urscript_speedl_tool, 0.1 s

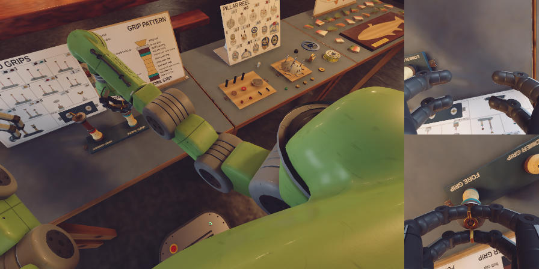R -313 517 453, -1 100 0, -100 -1 -7, 0, tips 18 -10 130, 18 6 130, -18 8 130, -18 -8 131. L -613 456 273, -1 100 0, -96 -1 -27, 46, tips 19 31 131, 18 -31 130, -18 -31 130, -18 31 131. Base. Camera 1451, 0 85 53, 100 0 0

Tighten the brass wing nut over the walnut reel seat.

speedl(in_tool([0.000, 0.000, 0.000, 0.01, 0.03, 2.03]), a=5) # right
rq_move(255) # right
set_thumb([0.000, 0.000, 0.000]) # right
set_index([0.000, 0.000, 0.000]) # right
set_middle([0.000, 0.000, 0.000]) # right
set_ring([0.000, 0.000, 0.000]) # right
speedl(in_tool([0.000, 0.000, 0.000, 0.00, 0.00, 0.00]), a=5) # left
rq_move(162) # left
set_thumb([0.000, 0.000, 0.000]) # left
set_index([0.000, 0.000, 0.000]) # left
set_middle([0.000, 0.000, 0.000]) # left
set_ring([0.000, 0.000, 0.000]) # left
set_base([0.000, 0.000, 0.00])
